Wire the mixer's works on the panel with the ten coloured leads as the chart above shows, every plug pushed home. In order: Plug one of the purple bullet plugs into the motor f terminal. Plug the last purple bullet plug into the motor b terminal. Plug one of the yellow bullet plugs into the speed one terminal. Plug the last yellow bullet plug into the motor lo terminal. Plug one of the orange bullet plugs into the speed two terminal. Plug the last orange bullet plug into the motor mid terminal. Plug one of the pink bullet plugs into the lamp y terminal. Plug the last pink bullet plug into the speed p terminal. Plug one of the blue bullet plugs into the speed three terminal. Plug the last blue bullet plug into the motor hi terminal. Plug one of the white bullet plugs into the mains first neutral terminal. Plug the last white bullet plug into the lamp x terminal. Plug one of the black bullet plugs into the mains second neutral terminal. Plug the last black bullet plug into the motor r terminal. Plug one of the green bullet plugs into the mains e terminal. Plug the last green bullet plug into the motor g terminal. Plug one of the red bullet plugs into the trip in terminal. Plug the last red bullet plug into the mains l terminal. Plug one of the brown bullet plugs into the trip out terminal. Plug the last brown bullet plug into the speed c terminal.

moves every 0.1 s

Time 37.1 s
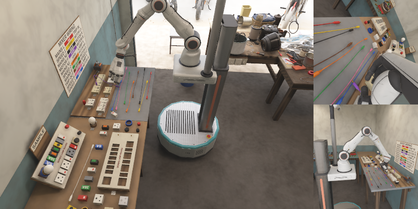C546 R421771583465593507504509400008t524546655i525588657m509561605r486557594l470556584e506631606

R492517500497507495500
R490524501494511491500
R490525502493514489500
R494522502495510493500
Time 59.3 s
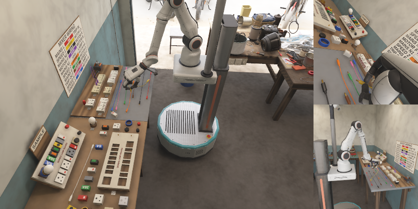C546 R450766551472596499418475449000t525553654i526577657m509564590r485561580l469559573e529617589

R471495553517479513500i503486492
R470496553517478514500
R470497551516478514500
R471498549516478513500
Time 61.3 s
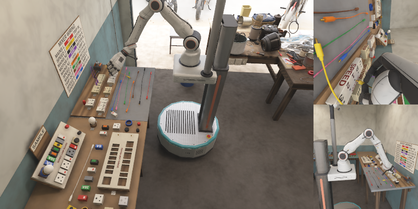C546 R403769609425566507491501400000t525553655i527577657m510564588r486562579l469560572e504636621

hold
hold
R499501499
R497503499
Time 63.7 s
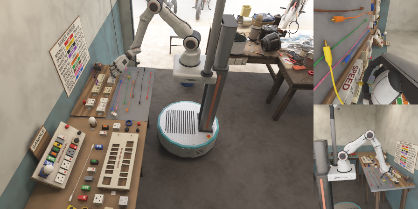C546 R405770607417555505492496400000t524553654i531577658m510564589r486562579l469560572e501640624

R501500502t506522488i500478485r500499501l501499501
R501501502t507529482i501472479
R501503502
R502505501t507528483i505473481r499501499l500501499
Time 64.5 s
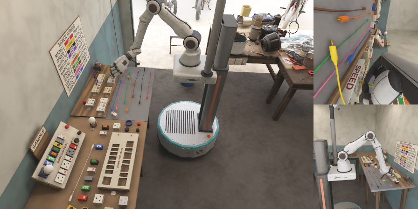C546 R405773608417555505492496400000t525554655i526578658m510564589r485561579l468560572e500642625

R504510502
R505510502t505529481i507470478
R504510502
R503510502
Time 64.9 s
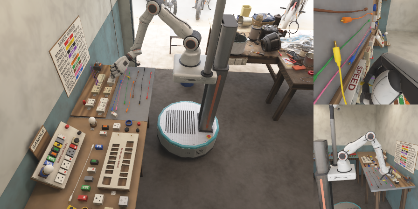C546 R406774608416554504492496400000t523554655i526578658m510564589r485561579l468560572e499643625

R502509502
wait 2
R501504501t503515492i503483490
R500501500t500500499i500499500
R500500500t500499500i498501500
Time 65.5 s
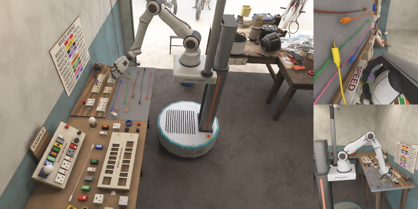C546 R405774608417555504492495400000t523554655i534577659m510564589r485561579l468560572e499643625

R502500501t500498500i492503500
R509494501t501497500i498503499
R518490501500500499500t500497500i499503499
R521487501500500491500t500492500i498509499m500499506r500497504l501498504
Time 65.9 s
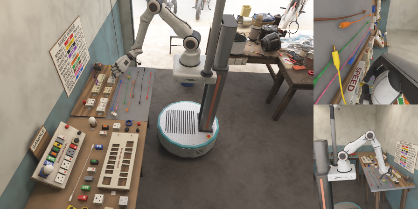C546 R409772608417556505491496400000t523551654i526581658m510564589r485561579l468560572e502640625

R519487502499500482500t501494500i499507499m500499508r500498504l500499505
R513489502499501476500t501496500m499499508r500497509l501498505
R508493502499502475500m499500508r500500506l501498507
R505494503498502475500m499499508r500499504l501499505
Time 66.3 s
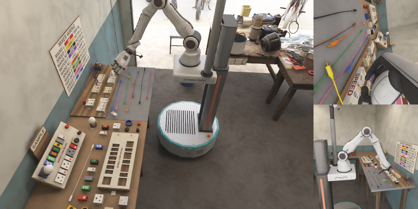C546 R416770609435575504490497401008t524546654i525588657m509563598r485558586l469558577e509631622

R505495503498502476500m500499505r500500503
R505496503498503476500m500500503r500500503l501500502
R505498503498503476500m500500502r500500503
R505498504497503475500r500500503l501499502
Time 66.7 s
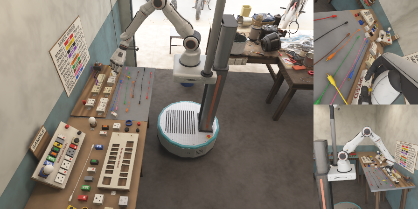C546 R420769610465594503485498401008t524546654i525588657m509562604r486558591l469557582e507632621

R506499505497503474500m500500501
R508501507496503473500r500499502l500499501
R513504510496504475500l500499501
R518507513497504480500
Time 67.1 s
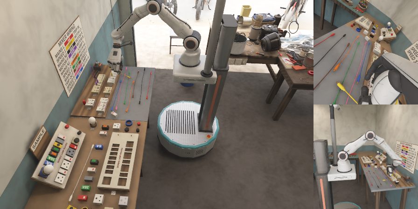C546 R426770613508600498479500402008t524546654i525588657m509561605r486557593l469556584e499642624

R519508513498502488500
R516508511499501495500l501500500
R510505506
hold
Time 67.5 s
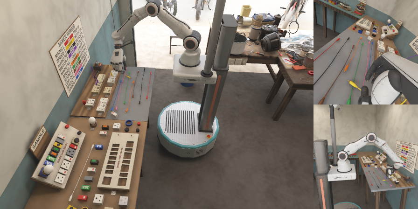C546 R433773618519598496477500403008t524546654i525588657m509561605r486557594l470555585e498646627

hold
R506507497501504502500
R512516494502510505500
R515522493503518508500
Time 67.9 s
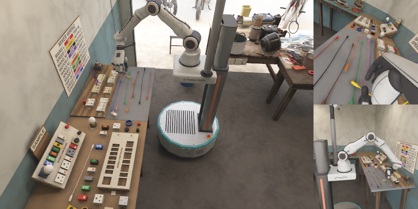C546 R435777617516599496470501405008t524546654i525588657m509561605r486557594l470555585e499643627

R513522494504522510500
R510520498503514507500
R505517500
R501510500
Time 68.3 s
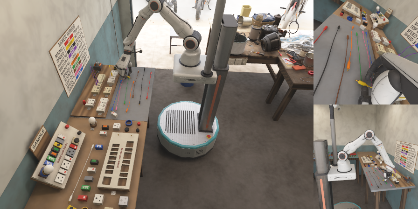C546 R438787615506600497451500413008t524546654i525588657m509561605r486557594l470555585e502640627

hold
hold
hold
R501499500t500504501i500495500
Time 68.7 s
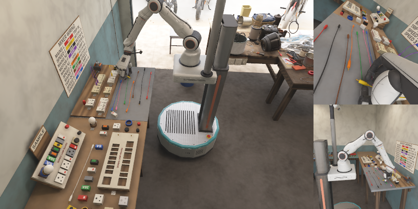C546 R438787615506600497451500413008t524546654i525588657m509561605r486557594l470555585e502640627

hold
Rt500504500i500494500
Rt500504500i500494500
Ri500494500
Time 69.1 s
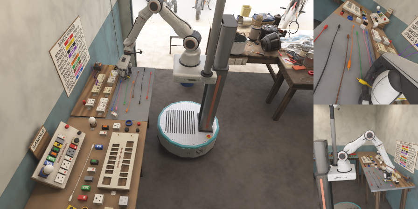C546 R438787615506600497451500413001t524550655i525582657m509561605r486557594l470555585e502640627

Rt501503500i501494500
Rt501500499i501498499
Rt501503498i501495497m500500499r500500499l500500499
Rt501505497i501494496m500500495r500500496l501500496
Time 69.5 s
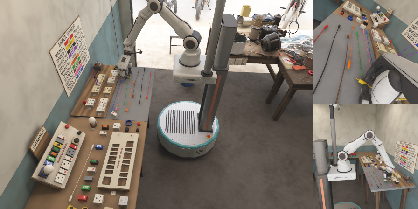C546 R438787615506600497451500413000t524551655i526580658m509561605r486557594l470555585e502640627

hold
Rm500500495r500500496l501501496
R501498500m500500495r500500496l501501496
R501496500r500501496
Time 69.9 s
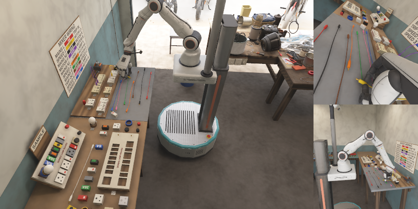C546 R438787615506600497451500413000t524552654i526578657m509562599r486557589l470556580e502640627

R501493500m500500496r500501496l501501497
R501491500m500500496r500501496l500501497
R501488500500501500500
R500486500m500500496r500501496l500501497
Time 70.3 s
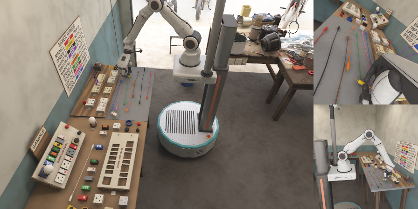C546 R438783615505600497451500413000t525552654i526578656m509562593r486558584l470557575e504637626

R500484500
R501487500m500501497r500501497l500501498
R501493500m500502498r499502498l500501498
R501498500
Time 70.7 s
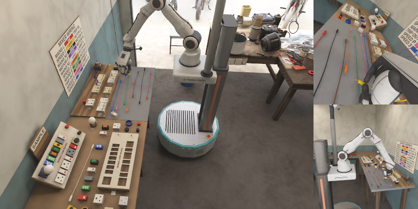C546 R438778615505600497450500413000t525552654i526578656m509562590r486559581l469558573e507635625

hold
hold
R500489500500499500500t501506498i501494498m500500501r500501500l500500501
R497477501501497501500t501510495i502490495m500500502r500501501l501500502
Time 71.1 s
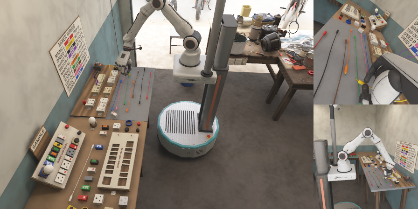C546 R438777615506600497451500413000t525552654i526578656m509564589r486560580l469559572e507634625

R491469503503490506500t502515493i503486492m500500501l501500501
R486467503505483512500r500501500
R483472503505479516500t502516493i502486492m500500499l500500499
R484480503505477518500i500486492r500501499
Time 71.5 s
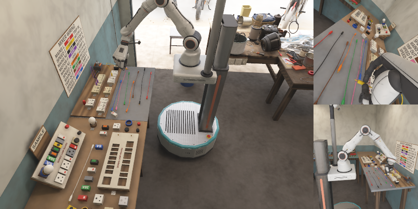C546 R432765616492600503467500405000t525553655i529577657m509564590r486561581l469559573e512628622

R484486502504477519500
R484489501502478520500
R485491501500478521500
R484493500498478521500
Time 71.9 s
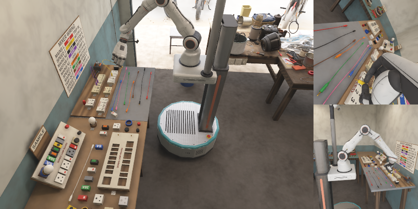C546 R423759617463593500502501400000t524553655i526577657m509563590r486561580l469559572e513628623

R482494499496478520500
R481497497494478520500
R478498495493478520500
R474500492492479519500
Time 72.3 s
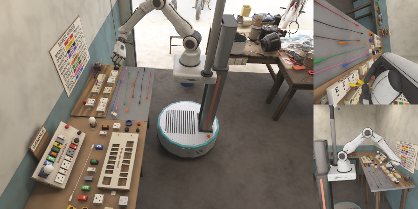C546 R412755614438574475539501408000t524553655i526577657m509563590r486561580l469559572e506636629

R465503484492482515500
R456506475493487511500
R452509468496493506500
R453511467
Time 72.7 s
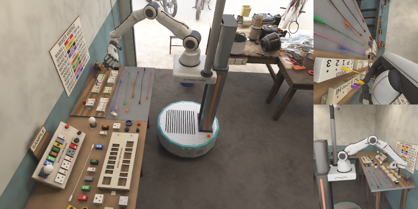C546 R396756605434561455557501418000t524553655i526577657m509563590r486561580l469559572e493654629

R460515471
R469520477500501501500
R481521486
R493518494
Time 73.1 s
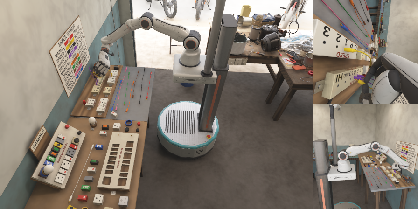C546 R380764594435560454558501419000t524553655i526577657m509563590r486561580l469559572e485670625

R499510499
hold
hold
hold
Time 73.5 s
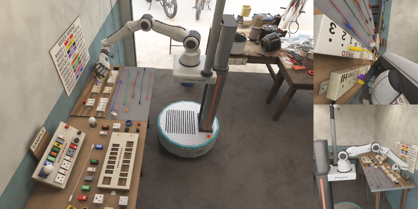C546 R378768593434560455558502418000t524553655i526577657m509563590r486561580l469559572e484671624

R499502497
R497504494
R497504493
R498502495
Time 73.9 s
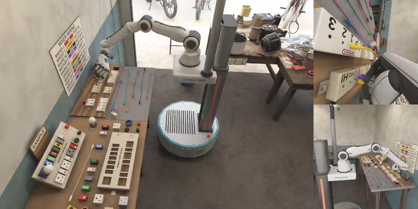C546 R377769591434560455557502418000t524553655i526577657m509563590r486561580l469559572e484673623

R500502496
R500503497
R500503500
R501503502
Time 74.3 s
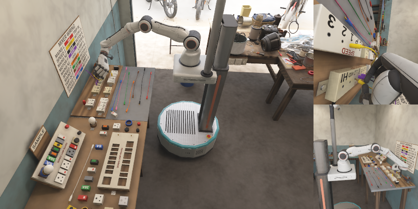C546 R377769590434560455558502418000t524553655i526577657m509563590r486561580l469559572e483674623

R502503503
R503503503
R504502503499500501500
R506502503
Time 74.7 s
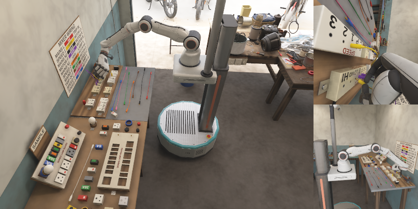C546 R377769591433559454558502418000t524553655i526577657m509563590r486561580l469559572e483674624

R507501504498500501500
R507501504
R507501504498500501500
R506500503497500501500t503516492i503485491m500501499r499500499
